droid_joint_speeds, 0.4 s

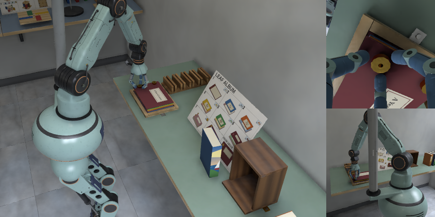R joints -41 35 114 -9 27 39, 322 304 62, 0 1 -100, 99 17 0, 35, tips 0 -26 147, 22 13 146, -22 13 147. Torso joints 293. Base. Camera 73 -1390 1198, 18 77 -61, 97 -22 0

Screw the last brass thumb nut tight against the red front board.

[0.00, 0.00, -0.01, -0.01, 0.02, -2.22, 0.75, 0.000, 0.000, 0.000, 0.000, 0.000, 0.000, 0.000, 0.000, 0.000, 0.000, 0.000, 0.000, 0.000]
